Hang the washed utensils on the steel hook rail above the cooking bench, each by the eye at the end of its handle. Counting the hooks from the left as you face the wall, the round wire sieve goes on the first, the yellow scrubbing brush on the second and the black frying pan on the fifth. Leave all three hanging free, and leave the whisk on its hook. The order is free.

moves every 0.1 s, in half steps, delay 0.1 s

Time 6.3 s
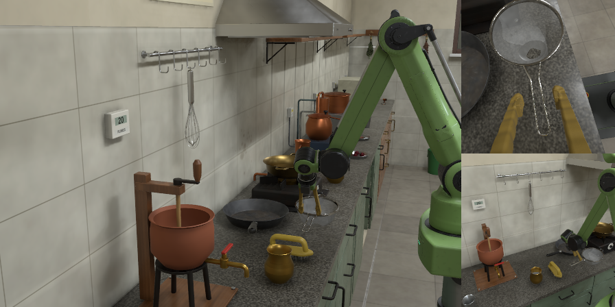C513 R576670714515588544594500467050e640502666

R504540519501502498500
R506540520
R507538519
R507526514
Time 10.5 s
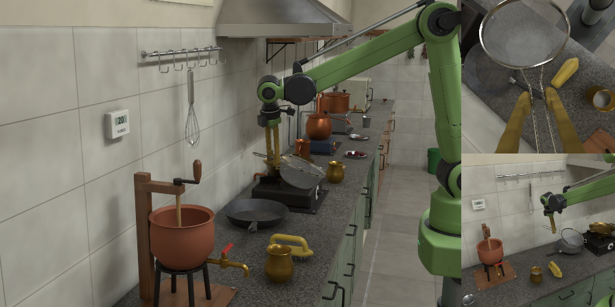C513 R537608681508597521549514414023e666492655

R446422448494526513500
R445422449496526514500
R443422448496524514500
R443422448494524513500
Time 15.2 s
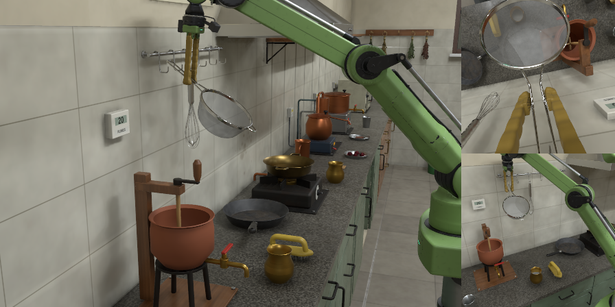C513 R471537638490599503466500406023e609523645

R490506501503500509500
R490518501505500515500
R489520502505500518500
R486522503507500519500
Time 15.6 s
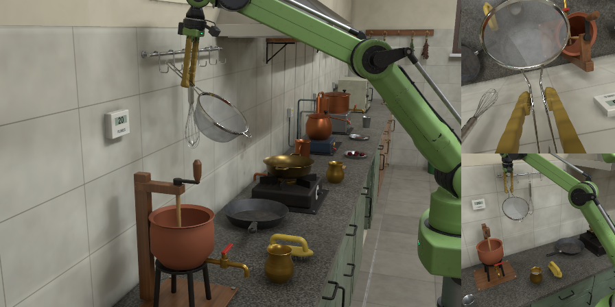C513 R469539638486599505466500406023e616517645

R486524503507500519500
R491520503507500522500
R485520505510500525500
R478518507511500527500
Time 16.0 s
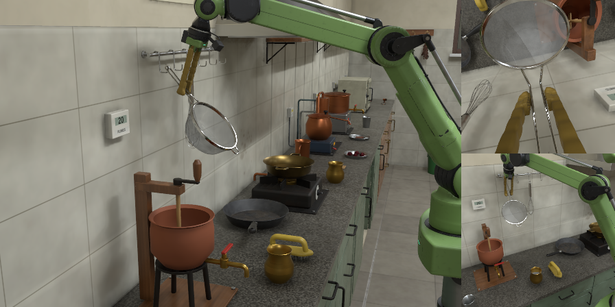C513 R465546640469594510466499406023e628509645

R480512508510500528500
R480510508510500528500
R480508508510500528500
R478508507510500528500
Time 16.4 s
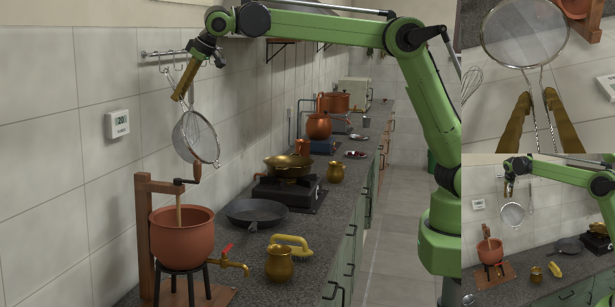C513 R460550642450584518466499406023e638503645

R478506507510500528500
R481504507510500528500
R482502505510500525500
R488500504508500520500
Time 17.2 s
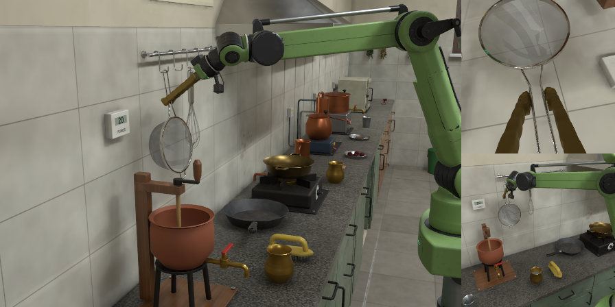C513 R452552644425561526467500406023e646499645

hold
R503498499500500500527
R503498499
hold
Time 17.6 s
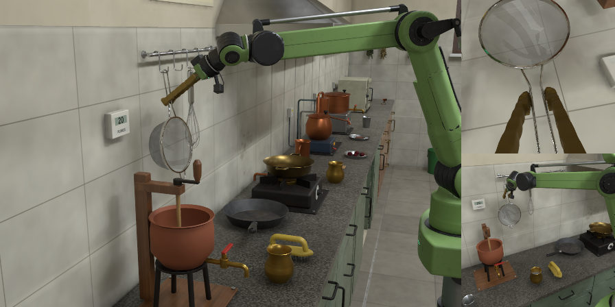C513 R452552644425561526467500406023e646499645

R504496498
hold
hold
hold
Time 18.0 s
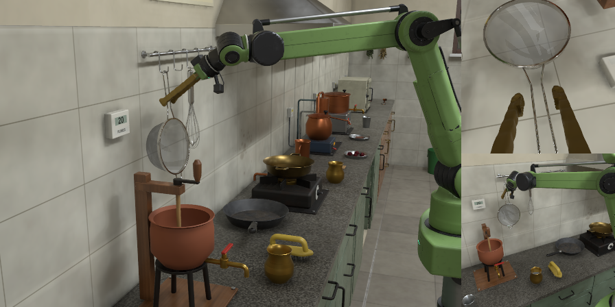C513 R452552644425561526467500406050e646499645

hold
hold
R510494495500500500490
R522492493
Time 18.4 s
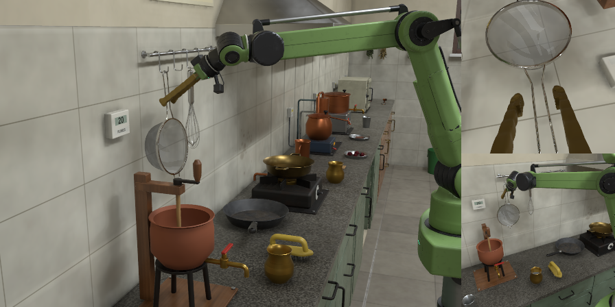C513 R452552644425561526467500406050e646499645

R538490486
R554492480
R572496473
R586502470
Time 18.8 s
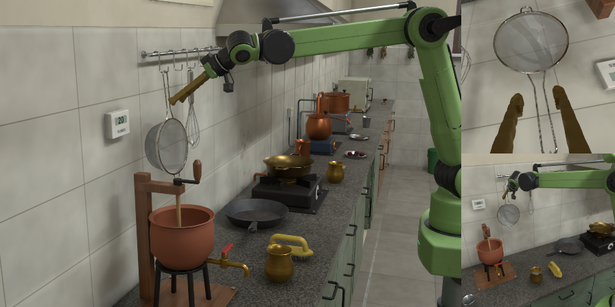C513 R461551641425561526467500406049e653496645

R588518479495500497500
R585534491491498492500
R579550507489496488500
R576562519487494484500
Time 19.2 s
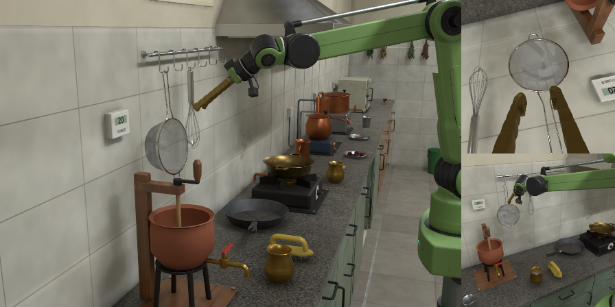C513 R479557638427564523468497405040e669492647

R571570530483494482500
R567574537482494481500
R567574537480494480500
R567574537481494478500
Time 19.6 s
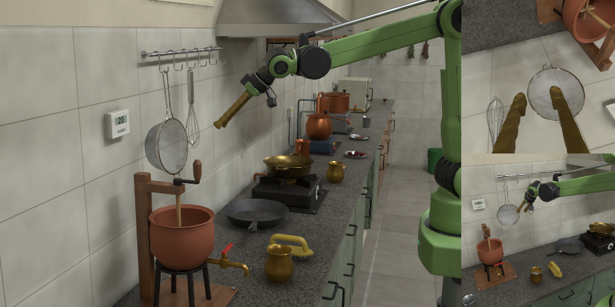C513 R494573645434575511471489405040e679490650

R567574537483494479500
R567574537482494481500
R569574538482494481500
R569574538483494479500
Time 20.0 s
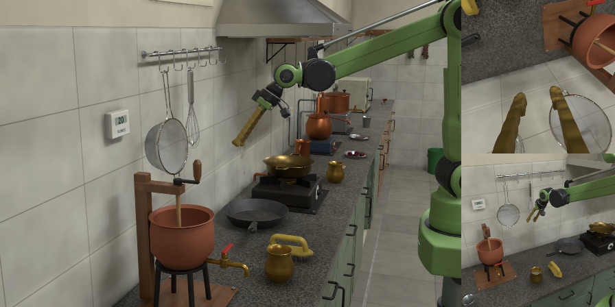C513 R509590654445583497474479406040e683490652

R567574537483494479500
R567574537481494478500
R569574538481494478500
R567574537483494479500
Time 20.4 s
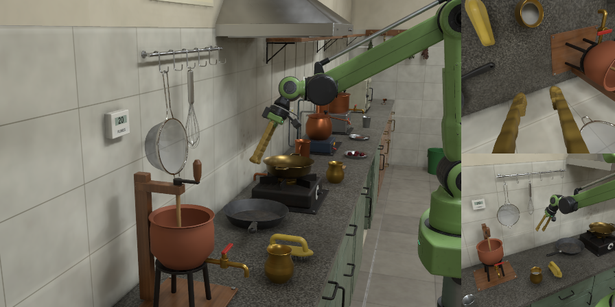C513 R523607662458589482475469408040e682490654

R567574537483494479500
R567574537483494479500
R567574539483494479500
R567574539483492479500
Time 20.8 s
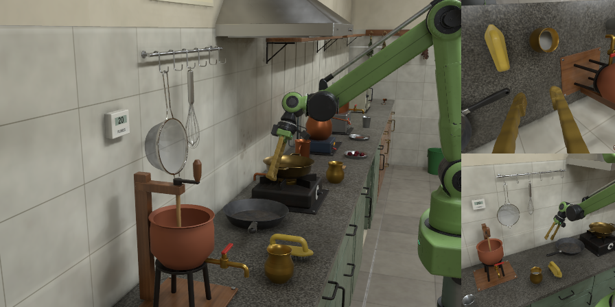C513 R535622669470590469474461412040e675491657

R566574538483492479500
R562576536484494480500
R553576528486494481500
R543578519488494482500
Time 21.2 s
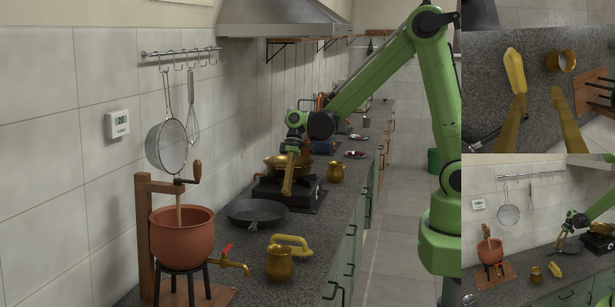C513 R551640678484587454473452417040e663494665

R527580506491496485500
R517580497492496487500
R507572490495496490500
R501560491496498492500
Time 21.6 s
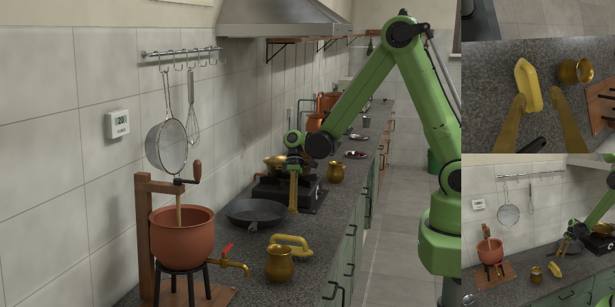C513 R556658679494584447471447420040e646501675

R501540491
R502526494499498497500
hold
hold
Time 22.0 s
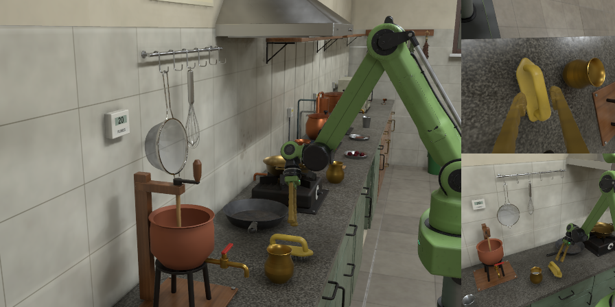C513 R556667677497583445470447421040e636507679

R502498501
hold
hold
hold
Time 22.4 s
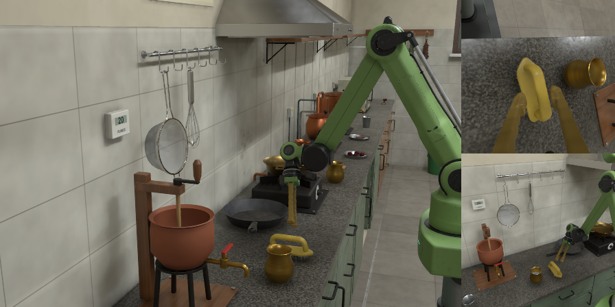C513 R556667677497584445470447421040e636507679

R503504492
R501514484500498500500
R499524476499496497500
R500532471
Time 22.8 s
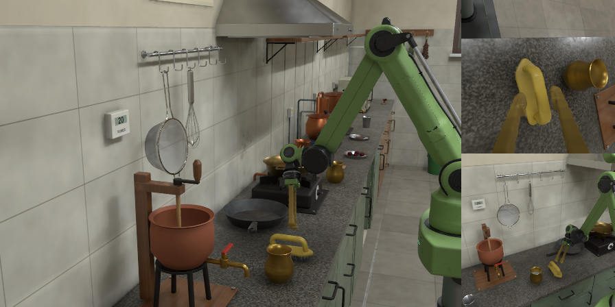C513 R556668676497584445471447420040e634508679

R501536469500498500500
R500532474
R502524482
R502516489
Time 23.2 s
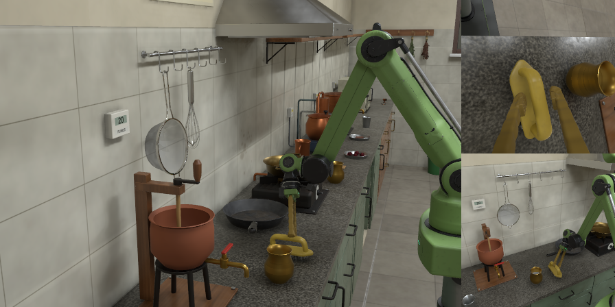C513 R555677669499583445472447420040e627512679

R502506494
hold
hold
hold
hold
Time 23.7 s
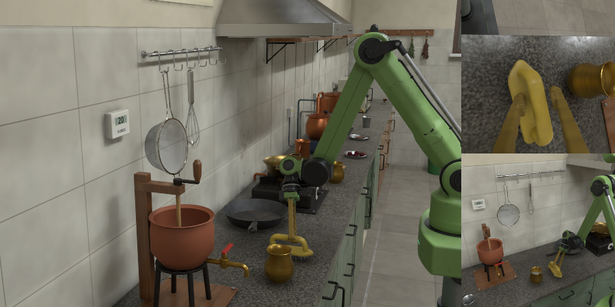C513 R555678668499583445472447420040e625514679

hold
R502498501
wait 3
R501498498500500500460
hold
hold
R502498501
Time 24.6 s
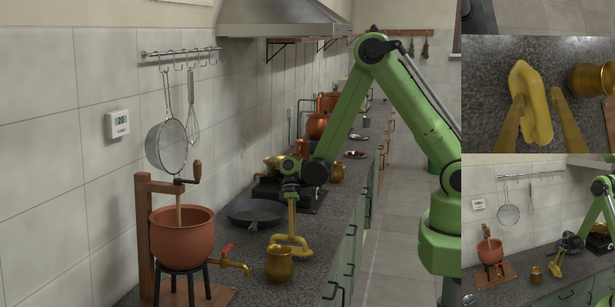C513 R555679668499583445472447420040e625514679

hold
hold
hold
hold
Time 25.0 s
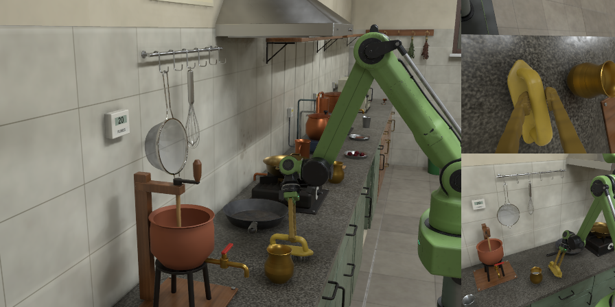C513 R555678668499583445472447420024e625514679

hold
hold
R501490498
R501478498
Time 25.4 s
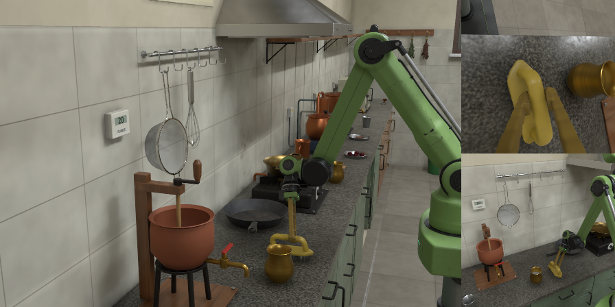C513 R555678668499583445471447420023e625514679

R503458499
R501442498502502501500
R494426498505504503500
R486414496509504504500
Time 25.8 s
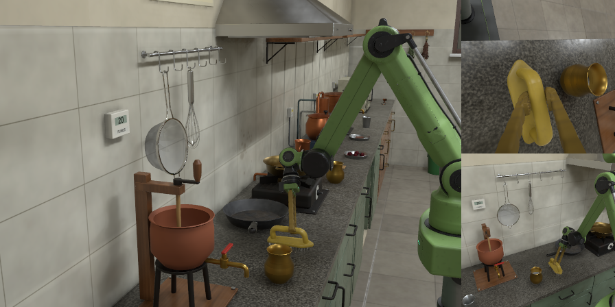C513 R555669668499584446471448420023e632509676

R476408494517508507500
R467408492525512509500
R459408490528514511500
R452406490532516514500
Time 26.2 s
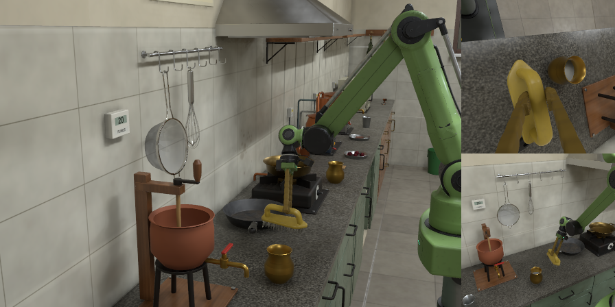C513 R549649667493591460468460414023e650498666

R450406489534516513500
R450404489534516513500
R450404489534516513500
R450404489534516513500
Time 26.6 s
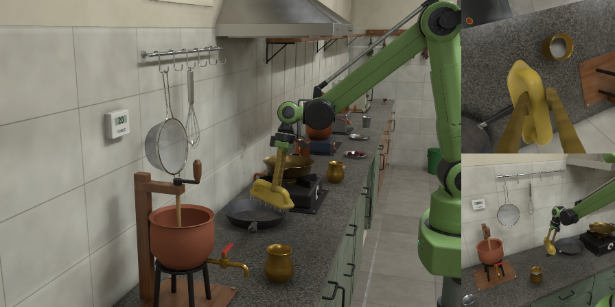C513 R538629665482597486460479411023e669492656

R450404489534516513500
R449404490534514513500
R449404490534514513500
R450402489534516513500
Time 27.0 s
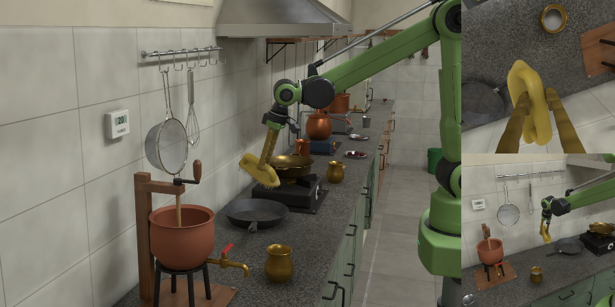C513 R527608663474596513451499413023e677490652

R450402489534516513500
R451404492534514513500
R451404492536514511500
R451402492534514510500
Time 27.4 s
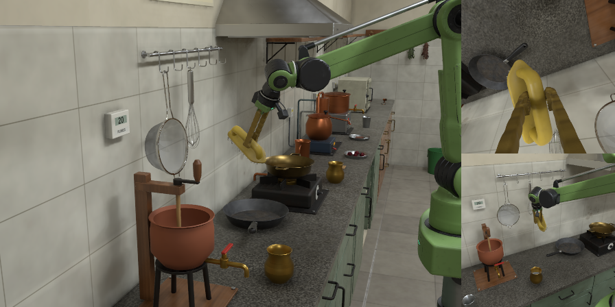C513 R516587661469586540441515421023e676491650

R450402489534514510500
R452402490536514511500
R452402490536514511500
R453404491536514511500
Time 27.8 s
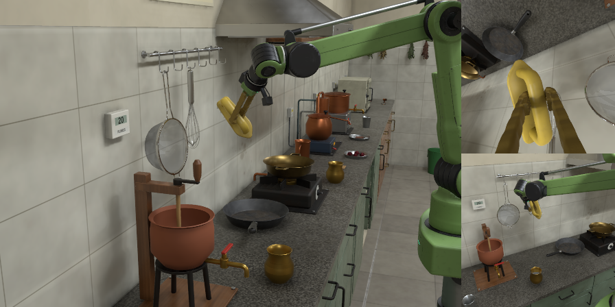C513 R505566659469571563431529433023e667492646

R452404493536516511500
R451404492533514512500
R449416493529512510500
R453430498526510508500
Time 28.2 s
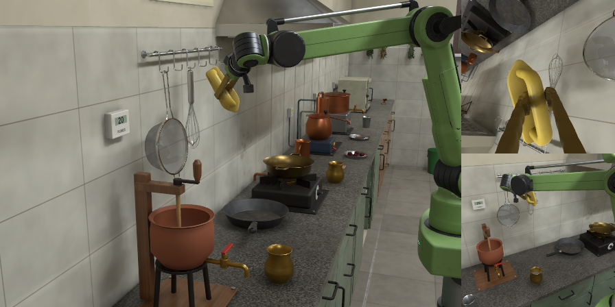C513 R494545657472552581422537449023e655496641

R450450503520508506500
R451468509514506504500
R456484512
R465494513
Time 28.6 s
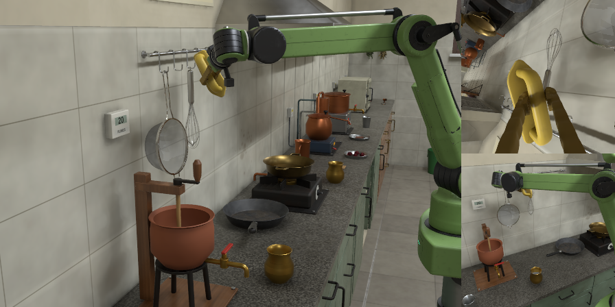C513 R482536659475541588418540458023e641502637

R477496509
R487498506
R494498501
hold
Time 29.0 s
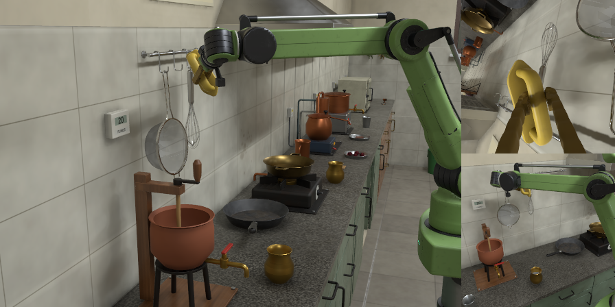C513 R477536661475540588418540458023e636505637

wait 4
R504496498
hold
R504496498
hold
R504496498
hold
R497498498
R490500501
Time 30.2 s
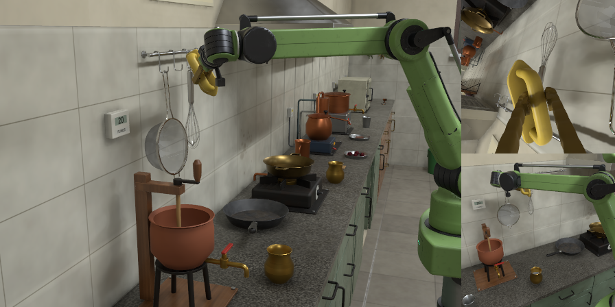C513 R477536660475540588418540458023e636505637

R480502501497502501500
R473502501495504504500
R471504500494504506500
R471504500493504507500
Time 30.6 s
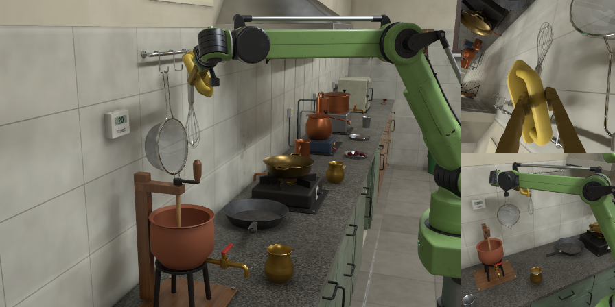C513 R473537661476542587417538459023e631508636

R473504501490504512500
R474506500488506518500
R478508500489504524500
R479508498491502528500
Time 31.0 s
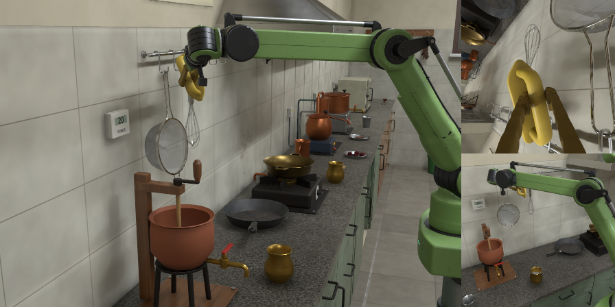C513 R466539661476547585413527460023e625512636

R481506500495502530500
R482506498496502528500
R488502497497502522500
R494500498497500515500
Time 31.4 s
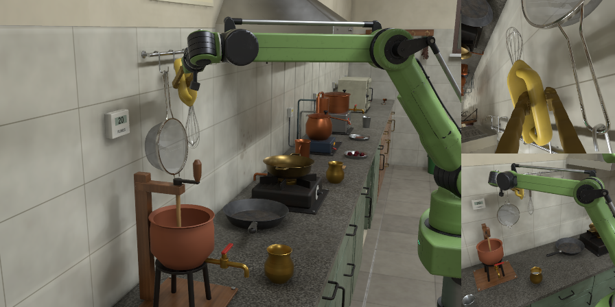C513 R461541661468545583408506461023e625511636

hold
hold
hold
R504496498500500500513
hold
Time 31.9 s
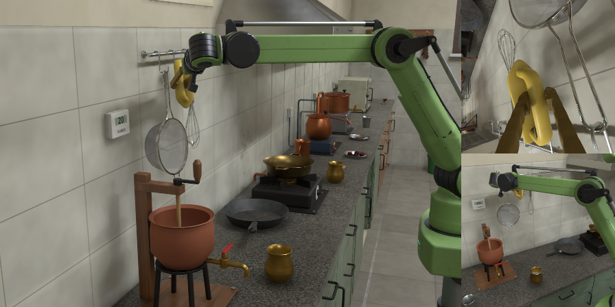C513 R460541661465544583408499461023e626511636

hold
hold
hold
hold
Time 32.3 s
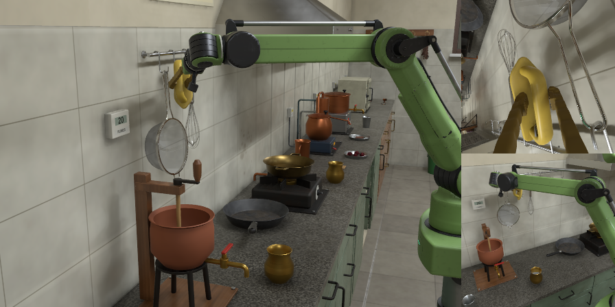C513 R460541661465544583408499461035e626511636

hold
hold
R504494493500500500514
R508490484
R516484472
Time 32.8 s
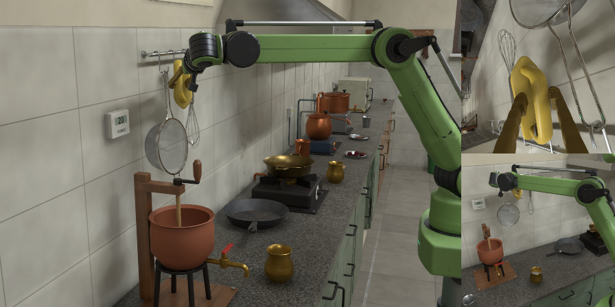C513 R460541660465544583408500461036e626511636

R526480464
R540478457
R555480450
R567488456501498498500
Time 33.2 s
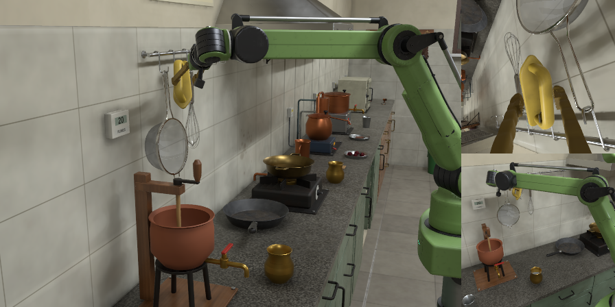C513 R467537652464544582408500461050e630508634

R572502466501494496500
R569522490502484489500
R558540510502476482500
R546560532503468478500
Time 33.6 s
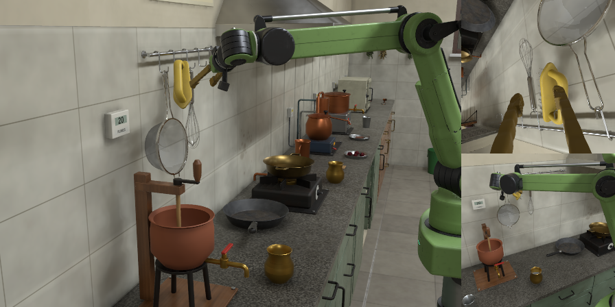C513 R481540648459544580412505452050e645501636

R534574546503460473500
R533580555503456471500
R533582555503456471500
R531584554503456471500
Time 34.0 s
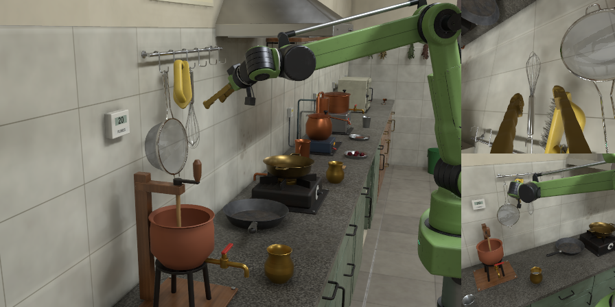C513 R488557658446551567433523429050e661494644

R530584556504454469500
R532584557504454469500
R532582557503456471500
R531582554503456471500
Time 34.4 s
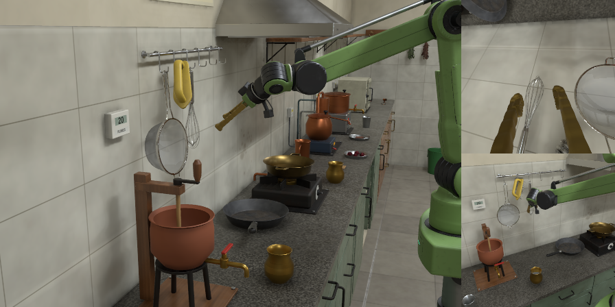C513 R495576671439562549468537413050e672491649

R531584554504454469500
R533584555504454469500
R532582557505456470500
R534582558505456470500
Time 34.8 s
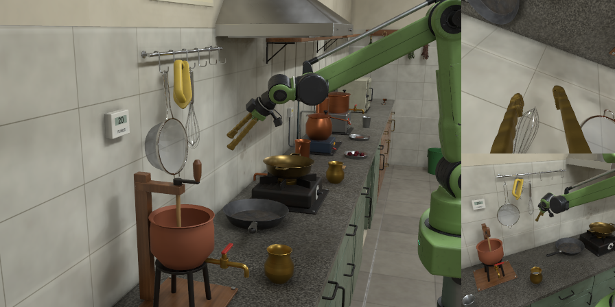C513 R501595684440574530507543410050e674491653

R533584555505454467500
R535584556505454467500
R535584556505454470500
R535584556505454470500
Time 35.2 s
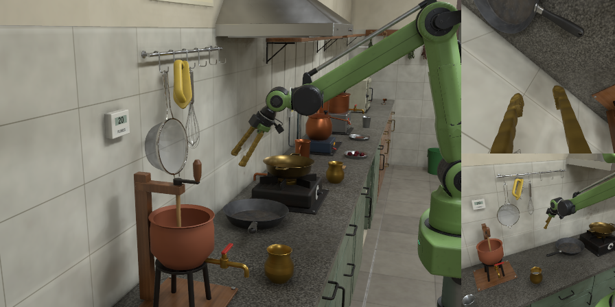C513 R508614696450585514546540421050e667492658

R534582558505456467500
R534582558505456467500
R535582559505454470500
R535582559505454470500
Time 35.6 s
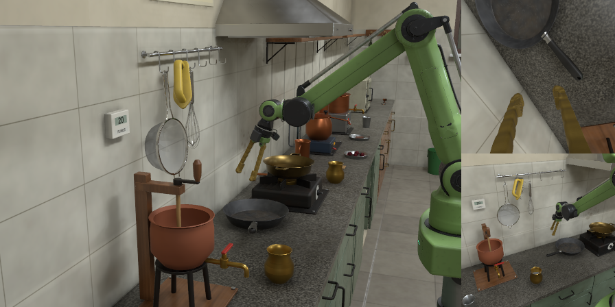C513 R514631708464593504574531440050e654497666

R531582554505458470500
R527582546506462473500
R524582537506466476500
R515582524504470479500
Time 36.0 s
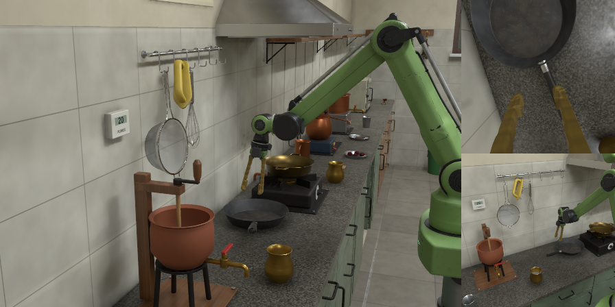C513 R521652721486599499595513472050e639505676

R508582510504476483500
R505574503503482488500
R504560501502486489500
R502542501500490493500
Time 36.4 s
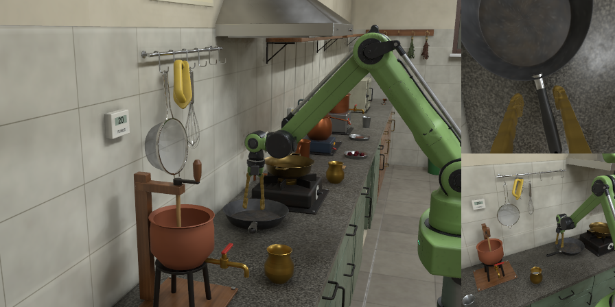C513 R522670723497600500599503489050e626514681

R501526498501494496500
R503510499
hold
hold
